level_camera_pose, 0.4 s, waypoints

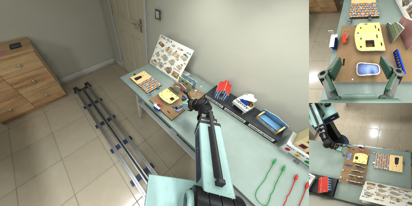R 168 715 602, -53 60 60, 75 0 66, 92. Base. Camera 789, 0 77 64, 100 0 0
R542679400447560560575500566092 B500500500

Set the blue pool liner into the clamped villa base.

R549688401449561561576500565092
